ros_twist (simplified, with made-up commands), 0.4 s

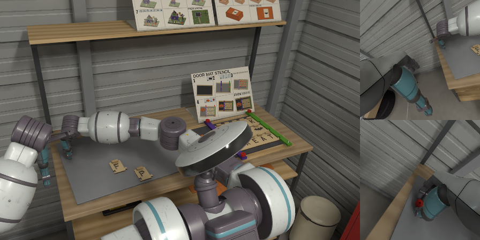R 884 344 30, 0 0 -100, 100 1 0, 30, tips 22 32 153, 30 84 155, 6 82 154. L 455 476 303, 0 1 -100, -97 -26 0, 119, tips 21 14 152, 30 -130 154, 6 -130 154. Base. Camera -449 439 1021, 75 -40 -53, -44 -90 6

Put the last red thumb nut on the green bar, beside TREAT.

right_twist: {linear: {x: 0.000, y: 0.000, z: 0.000}, angular: {x: 0.00, y: 0.00, z: 0.00}}
right_gripper: {position: 0.004}
right_thumb: {thumb_x: 0.000, thumb_y: 0.008, thumb_z: 0.000}
right_index: {index_x: 0.000, index_y: -0.012, index_z: -0.002}
right_middle: {middle_x: 0.000, middle_y: -0.011, middle_z: -0.001}
left_twist: {linear: {x: 0.000, y: 0.000, z: 0.000}, angular: {x: 0.00, y: 0.00, z: 0.00}}
left_gripper: {position: 0.119}
left_thumb: {thumb_x: 0.000, thumb_y: 0.000, thumb_z: 0.000}
left_index: {index_x: 0.000, index_y: 0.000, index_z: 0.000}
left_middle: {middle_x: 0.000, middle_y: 0.000, middle_z: 0.000}
cmd_vel: {linear: {x: 0.000, y: 0.000}, angular: {z: 0.000}}
